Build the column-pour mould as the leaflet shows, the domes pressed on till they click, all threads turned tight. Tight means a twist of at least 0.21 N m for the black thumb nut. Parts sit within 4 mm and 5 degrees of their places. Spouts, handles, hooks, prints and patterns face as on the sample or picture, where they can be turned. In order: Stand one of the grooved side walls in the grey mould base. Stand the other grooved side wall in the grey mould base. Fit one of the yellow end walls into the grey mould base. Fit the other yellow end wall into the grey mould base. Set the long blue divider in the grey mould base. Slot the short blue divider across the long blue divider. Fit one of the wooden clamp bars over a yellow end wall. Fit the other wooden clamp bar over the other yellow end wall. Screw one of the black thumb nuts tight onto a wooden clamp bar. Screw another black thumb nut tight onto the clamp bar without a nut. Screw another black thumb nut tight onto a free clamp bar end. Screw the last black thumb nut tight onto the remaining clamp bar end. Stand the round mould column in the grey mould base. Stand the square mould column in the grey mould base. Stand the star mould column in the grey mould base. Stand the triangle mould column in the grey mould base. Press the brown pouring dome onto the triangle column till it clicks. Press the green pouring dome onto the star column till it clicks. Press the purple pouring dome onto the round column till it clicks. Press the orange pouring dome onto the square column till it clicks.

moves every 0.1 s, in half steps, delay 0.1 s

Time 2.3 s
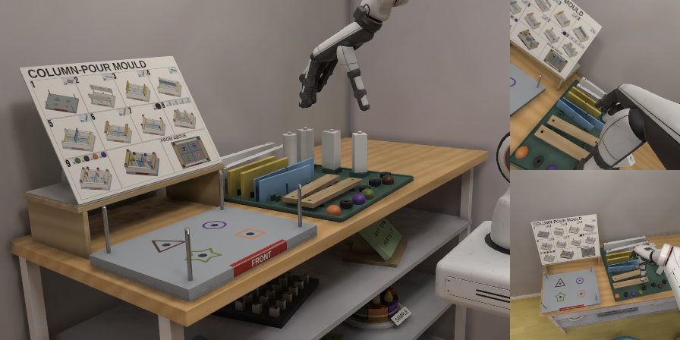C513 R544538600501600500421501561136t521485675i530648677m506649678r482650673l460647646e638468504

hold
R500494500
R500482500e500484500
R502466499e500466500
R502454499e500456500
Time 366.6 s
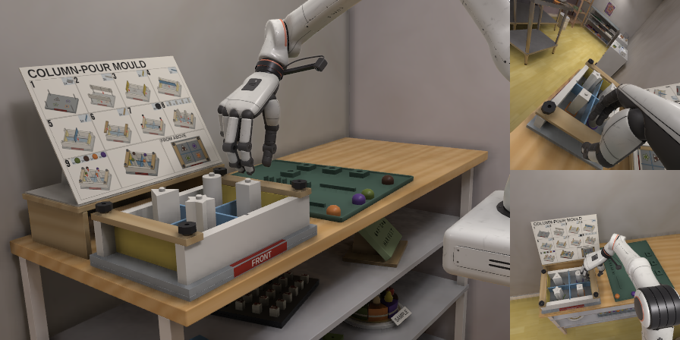C513 R500565561500600502433501426050t522531677i534602678m509601678r486557594l470555585e590456525

R585520572500526497500
R583520571502526499500
R583520569502526499500
R583520569500528500500
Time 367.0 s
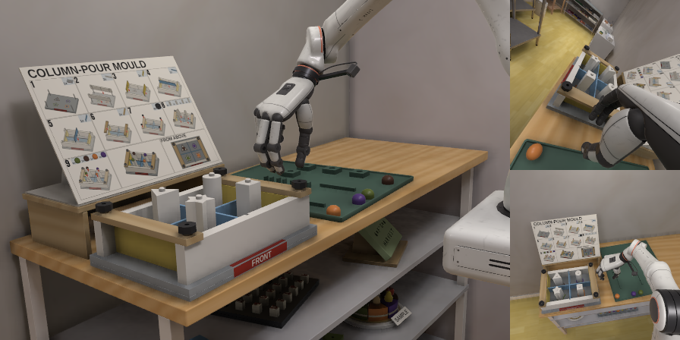C513 R519569577500600501419501441050t522531677i534602678m509601678r486557594l470555585e598454528

R584520570500526500500
R584520570500526497500
R584520570500526497500
R583520569502526499500
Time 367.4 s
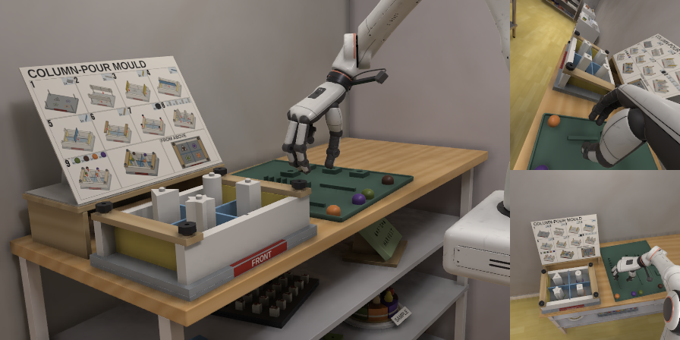C513 R537574592500600500409500459050t522531677i534602678m509601678r486557594l470555585e605455533

R583520569502526499500
R583520569502528499500
R583520569502528499500
R583520569502526499500
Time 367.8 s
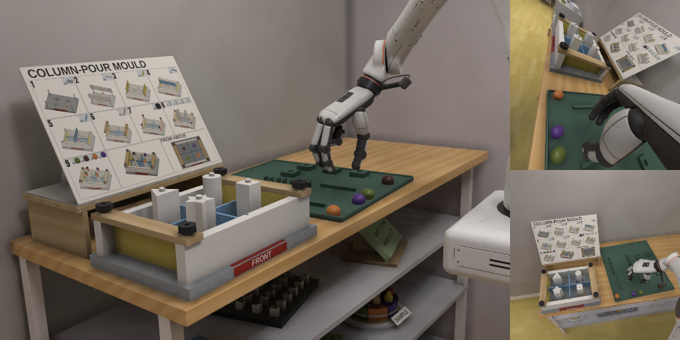C513 R555579608500600500402500479050t522531677i534602678m509601678r486557594l470555585e611457539

R583520569502526499500
R583520569502526499500
R577518563502524499500
R568516557502522499500
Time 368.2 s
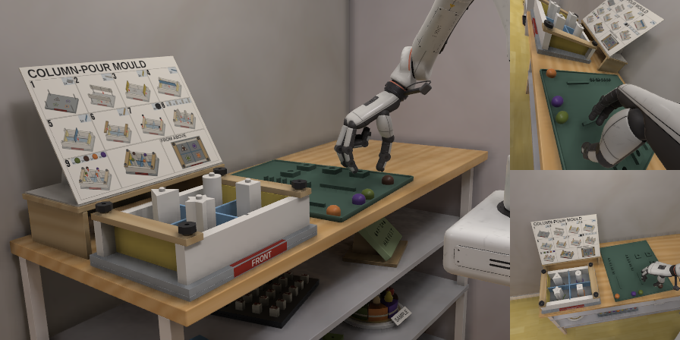C513 R572584622500600499400500498050t522531677i534602678m509601678r486557594l470555585e618461546

R556512548502518499500
R544508538502514499500
R529506524503510498500
R518502514503506498500
